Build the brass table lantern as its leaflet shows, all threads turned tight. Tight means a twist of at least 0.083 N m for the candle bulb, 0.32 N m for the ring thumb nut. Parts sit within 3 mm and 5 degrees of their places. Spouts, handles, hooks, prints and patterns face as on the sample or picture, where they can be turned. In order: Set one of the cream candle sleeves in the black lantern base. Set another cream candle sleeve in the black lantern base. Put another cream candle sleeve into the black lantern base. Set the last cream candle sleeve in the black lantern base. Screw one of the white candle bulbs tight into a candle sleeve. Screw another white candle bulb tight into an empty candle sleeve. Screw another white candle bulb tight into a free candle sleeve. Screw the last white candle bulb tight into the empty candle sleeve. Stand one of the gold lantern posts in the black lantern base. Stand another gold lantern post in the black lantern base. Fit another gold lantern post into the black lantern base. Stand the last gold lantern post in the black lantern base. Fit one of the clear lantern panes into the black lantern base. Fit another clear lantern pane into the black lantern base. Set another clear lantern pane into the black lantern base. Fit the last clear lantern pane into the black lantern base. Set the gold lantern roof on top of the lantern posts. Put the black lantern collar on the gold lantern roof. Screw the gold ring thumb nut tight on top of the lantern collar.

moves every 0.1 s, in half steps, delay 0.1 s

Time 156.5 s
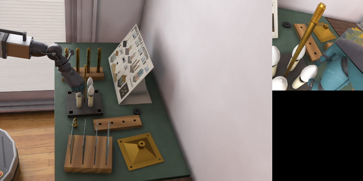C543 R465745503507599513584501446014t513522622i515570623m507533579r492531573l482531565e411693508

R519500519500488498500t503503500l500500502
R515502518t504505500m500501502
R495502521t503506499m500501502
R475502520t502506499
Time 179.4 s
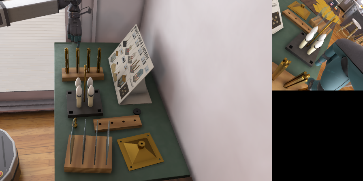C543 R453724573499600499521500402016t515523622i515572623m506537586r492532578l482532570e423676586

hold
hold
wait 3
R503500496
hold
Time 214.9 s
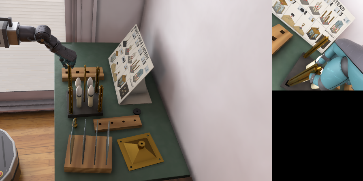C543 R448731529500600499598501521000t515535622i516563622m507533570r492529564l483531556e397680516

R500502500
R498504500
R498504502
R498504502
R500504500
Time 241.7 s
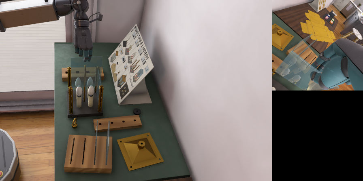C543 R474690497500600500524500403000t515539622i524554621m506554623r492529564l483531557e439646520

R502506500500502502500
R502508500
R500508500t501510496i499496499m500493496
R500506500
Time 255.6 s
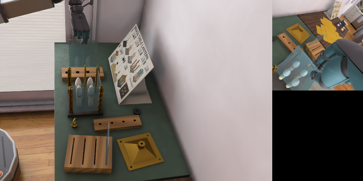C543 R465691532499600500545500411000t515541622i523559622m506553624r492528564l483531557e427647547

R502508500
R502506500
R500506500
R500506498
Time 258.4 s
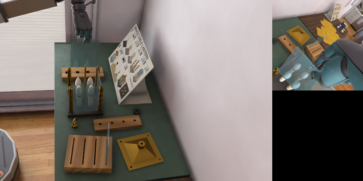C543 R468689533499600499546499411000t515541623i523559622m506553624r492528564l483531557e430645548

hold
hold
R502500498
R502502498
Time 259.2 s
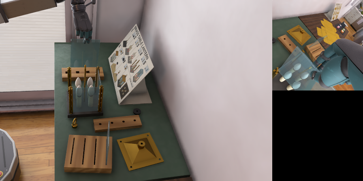C543 R468690532499600499546499411000t515541623i523559622m506553624r492528564l483531557e430646548

R502504500
R502506500
R500508498
R500508498
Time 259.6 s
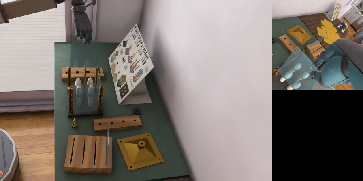C543 R468691532499600499546499411000t515541623i523559622m506553624r492528564l483531557e430647548

R502506500
R502506500t498510496m500493497
R500506498
R500506498
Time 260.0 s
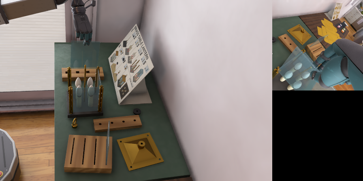C543 R468693532499600499546499411000t515541622i523558622m506554624r492528564l483531557e430648548

R502506500
hold
hold
hold
R500520498
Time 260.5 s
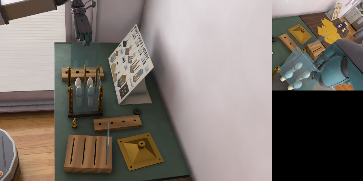C543 R469693532499600499546499411000t515541622i523558622m506554624r492528564l483531557e430649548

R498544500
R498562500500500498500
R498576500
R498582502498500498500
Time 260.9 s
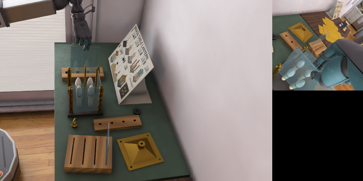C543 R468704532500600499546499411000t515541622i523558622m506554624r492528564l483531557e428660548

R498582502498500498500
R496582501500502498500
R496582499500502498500
R498574500500500498500
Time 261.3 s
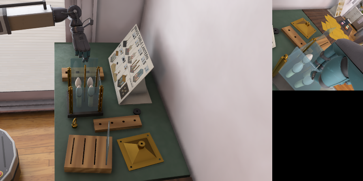C543 R467723533501600498545498411000t515541622i523558622m506554624r492528564l483531557e427677548

R498560500500500498500
R498540500
R500522500
R500510498
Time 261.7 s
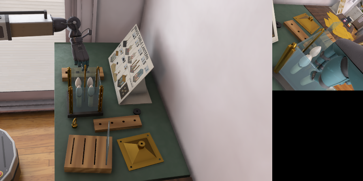C543 R467735533503600498545497411000t515541622i523558622m506554624r492528564l483531557e426685549

hold
hold
R502500500
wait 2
Rt499505498i500498499m500497498r500500499
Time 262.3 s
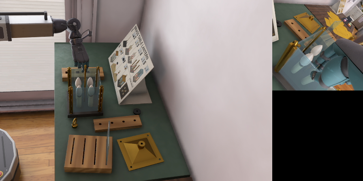C543 R467736533503600498545497411001t515540623i523559622m506554624r493528564l483531557e426685549

R502502498t499500500i500499500m500499500r501500500l501500500
Rt500499500i500501500m500501500r499500500l499500500
R500498500i500501500r499500500l499500500
R500480500t500499500i500501500m500501500l500500501
R502462498i500502500m500501500l501500500
R505454497t500495500i500505500m500505500l501500501
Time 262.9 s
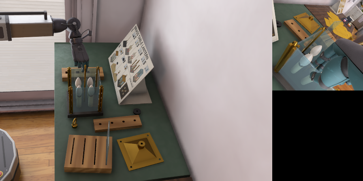C543 R467733533503600498545497411004t515538623i523560622m506555624r492528565l482531557e426682548

R511452494500498500500t500491499i500511500m500511499r500501506l500500506
R531454482500496500500t500491499i501511501l500499507
R549456469500492500500r499502510l500501507
R558466452500486502500t500498500i501502500l500501504
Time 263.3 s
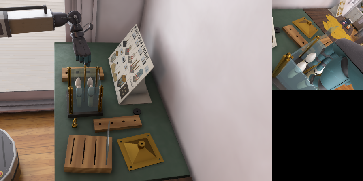C543 R471722530503600498547497412023t515530622i523571623m506565623r492529571l482530562e431673545

R558476436500476502500i500499500r500502505
R555486413500464500500i500498500r500501503l500501506
R550492392498454500500i500498500
R546498383498448502500i500498500
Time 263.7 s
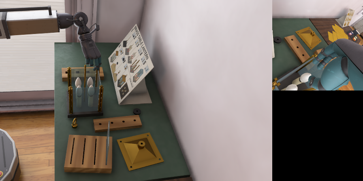C543 R484717514501600499565498424025t515529622i524571623m506566623r491531577l482532568e438669525

R542502381500446500500i500497500
R538504380500448500500i500497500
R536506378500450500500i500497500
R534508378500454500500
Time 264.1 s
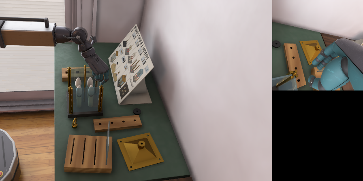C543 R492718488500600499590500456023t515529622i524567623m506566623r491531579l482532570e442670494

R534508378500458500500
R534510380500464500500
R532512379500468500500
R532516381500472498500
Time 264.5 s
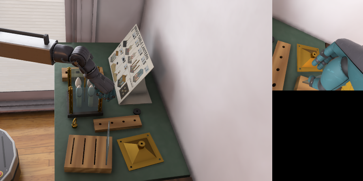C543 R500720461499600499599501485022t515529622i524566623m506566623r491531579l482532570e449671464

R531520385500476498500
R527528403500482500500
R519538424498486500500
R511542455498492500500
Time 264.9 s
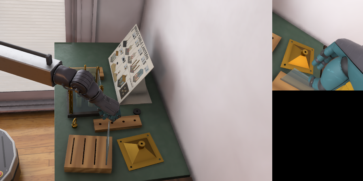C543 R506725437500600500600500503022t515529622i524566623m506566623r491531579l482532570e455677441

R505536479
R503520494500498500500
hold
R500500502
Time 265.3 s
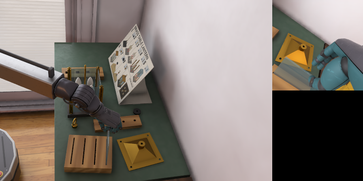C543 R507731432500600500600500506022t515529622i524566623m506566623r491531579l482532570e456681437

hold
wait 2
R501500504
hold
hold
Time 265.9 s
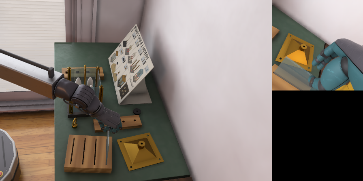C543 R507731433500600500600500506022t515529622i524566623m506566623r491531579l482532570e456681438

hold
R500512502t500504500i500496500m500495500
R500524502500502502500t500505500i500495500m500494500
R500530502t500505500i500495500m500494500
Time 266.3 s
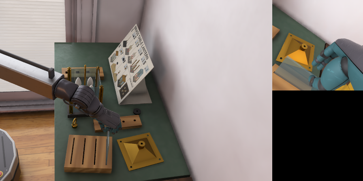C543 R507734433499600500600501505016t515532622i524563623m506563623r491531579l482532570e456683438

R500530502t500505500i500495499m500494500
R500524502t500504500i500495499m500494500
R502514500t500504500i500496499m500494500
R502506500t500505500i500496499m500494499
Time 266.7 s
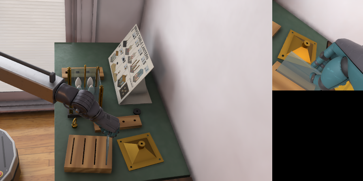C543 R507739433499600500600501505004t515537622i524557622m506555623r491531579l482532570e457688438

Rt500505500i500496499
R500500502t500500499m500499499
Rt500504498i500501500m499497499
Rt501509497i499499500m499495498r500500497l500500499
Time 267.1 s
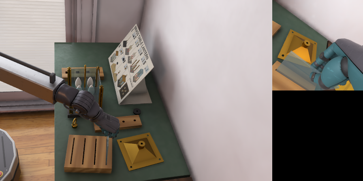C543 R507740433499600500600501505002t515537622i524554621m506554623r491531579l482532570e456688438

Rt502514495i499497499m499493497r500499496l501499497
Ri499495498m500492496r500499496l501499496
Rr500499496l502499496
R502496502t501512495r500499496l502500496
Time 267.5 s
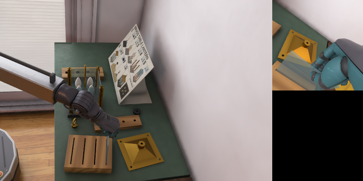C543 R507740433499600500600501505000t515539622i524554621m507554623r491530575l483531565e456688438

R502480502i499496499r500499496l501500496
R500464502m498492496r500499496l501499496
R500454502r500499496l500499496
R500450502r500499496l500500497
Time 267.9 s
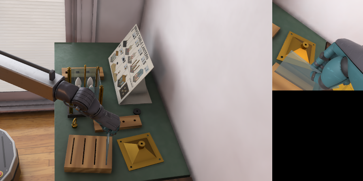C543 R507733433499600500600501505000t515539622i524554621m506554623r492529570l484530560e456682438

R494452511r500499496
R484454524r500500496l500501499
R472446540
R461434557r500500497l500500499
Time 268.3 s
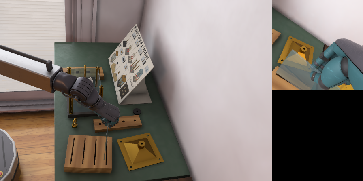C543 R503722438499600500600501505000t515539622i524555621m506553623r492528567l483531557e453673442

R451428568
R447426573500498500500i499495498r500500497
R444430579
R443434581500498500500
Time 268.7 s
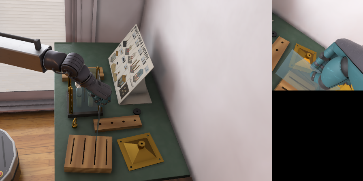C543 R492706453500600499600500506000t515539622i524555621m506553623r492528565l483531556e440659457

R443438582502496502500
R445440585502494502500
R443444586500494500500
R440450588500492500500
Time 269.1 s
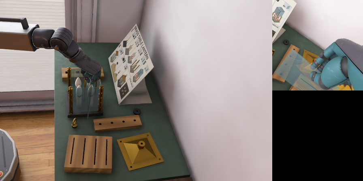C543 R479693472500600499600500509000t515539622i524555621m506553623r492528565l483531556e428648472

R440454590502492502500
R440456590502490502500
R440460592500488502500
R442470592500486502500
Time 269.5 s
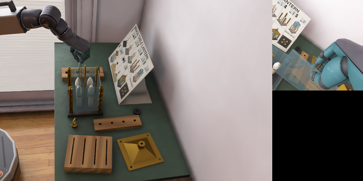C543 R465683492500600499599501516000t515539622i524555621m506553623r492528565l483531556e415641487

R449486583502482500500
R457500572502480500500
R467516560502480502500
R477526545502482502500
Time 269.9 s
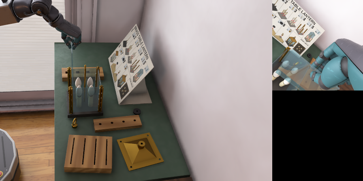C543 R455682508500600499596501530000t515539622i524555621m506553623r492528565l483531556e406641498

R488532527
R497530510502496500500
R500518500t500512496
hold
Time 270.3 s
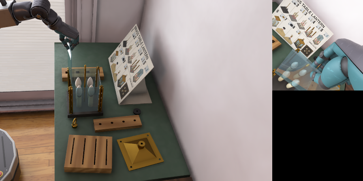C543 R453688512499600500594501535000t515539622i524555621m506553623r492528565l483531556e404646499

R502500500
hold
hold
hold
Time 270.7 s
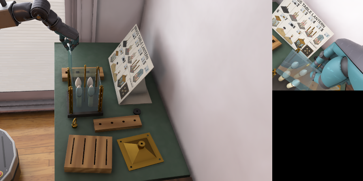C543 R453688512499600500594501534000t515539622i524555621m506553623r492528565l483531556e404646499

R502500498
hold
hold
hold
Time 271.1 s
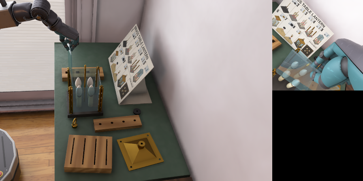C543 R453688511499600500594501534000t515539622i524555621m506553623r492528565l483531556e404646499

hold
R500502498498504500500
R498506498498506500500
R498508498500508500500
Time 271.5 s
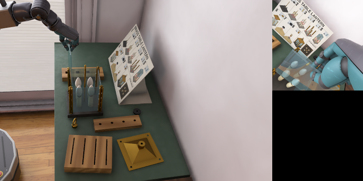C543 R452689511500600499595501532000t515539622i524555621m506553623r492528565l483531556e404647499

R498506500500508500500
R498504500500506500500
R500504498
R502508500
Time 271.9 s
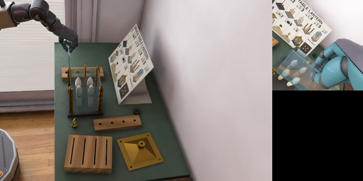C543 R452690511500600499596500528000t515539622i524555621m506553623r492528565l483531556e402648500

R502508500
R500506500
R500506500
R502506500
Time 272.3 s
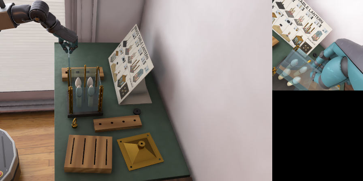C543 R452692511500600499596500528000t515539622i524555621m506553623r492528565l483531556e402649500

R502506500
R502508500
R502506500
hold
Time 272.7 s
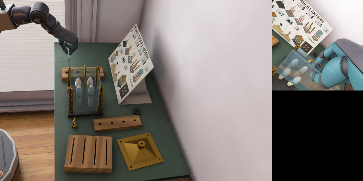C543 R452694511500600499596500528000t515539622i524555621m506553623r492528565l483531556e402650500

hold
R502520500
R502544500500502502500
R502564500
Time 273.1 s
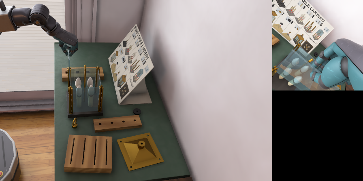C543 R452698511499600499596501527000t515539622i524555621m506553623r492528565l483531556e402654500

R504576501
R504582501500500502500t499512495i498494498m500493497
R502582500
R502582500
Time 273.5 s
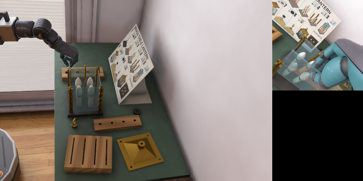C543 R452716511498600499596502527000t514539622i523555621m507554623r492528565l483531556e403668500

R502582500502500500500
R504574501
R504560501500500502500
R502540500
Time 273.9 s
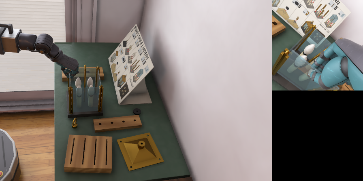C543 R453733511497600500596503527000t514539622i523554621m507553623r492528565l483531556e403682500

R500522500
R500510500
hold
hold
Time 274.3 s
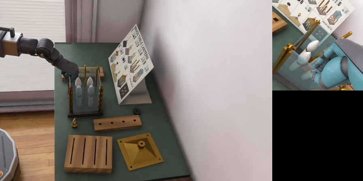C543 R452736511497600500596503527000t514539622i523554621m507553623r492528565l483531556e403684500

Rt500506498i500497500m500496499r500500499
R502502500t500501500i500499500m500499500r500500501
Rt500499500i500501500m500501500r499500500
R502500500r500500499
R502484500t500499499i500503500m500501499r500500499
R502466500i500504500m500501499
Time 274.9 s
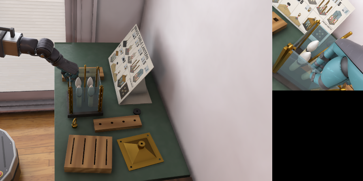C543 R452736511497600500596503527003t515537623i523556621m507555624r492528565l483531556e403683500

R502454500t500495500i500505500m500505500r500500501
R504446501500502500500t500491500i501511501m500511500r500501505l500500505
R507436505500506500500t500493500i501511501r500501505l500499507
R509430507500510500500r500501504l499501509
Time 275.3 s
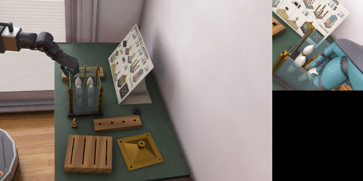C543 R453724511497600500597503526018t514531622i524565622m507563623r492529568l483530559e404673501

R505440505i500503501m499502500r500501503l500501505
R496456497500504500500r500501503l500501503
R489476494500506500500i500499500r499501503l500501502
R485494492500510500500i500498500r499501503l500501502
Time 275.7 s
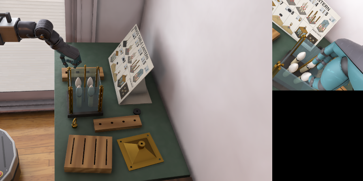C543 R453712511497600500598503521024t514529622i524570623m506566623r492530573l482531565e402665502

R489508492500512500500i500497500r499501503l500501502
R495516495500510500500t501500500i500497500r500501503l500501502
R498514498l500501502
R500506500l500500503
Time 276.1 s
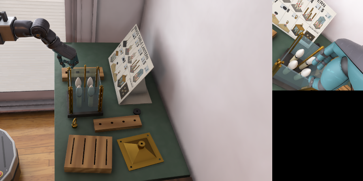C543 R450714510497600500599503513023t515529622i524567623m506566623r491531577l482532568e400667502

Rl500500503
Rl500500501
Rl500500501
B502495500
B504486500
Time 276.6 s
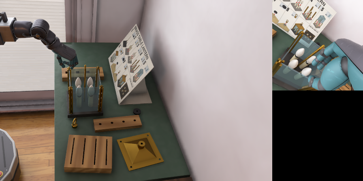C543 R450714510497600500599503513023t515529622i524566623m506566623r491532578l482532570e400667502

B507475500
B510466500
B512458500
B514450500
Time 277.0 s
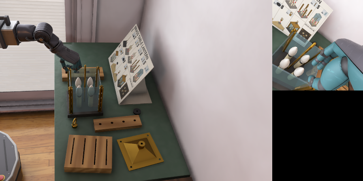C543 R458714500497600500599503513023t515529622i524566623m506566623r491532578l482532570e410667490

B516444500
B517440500
B518438500
B519437501
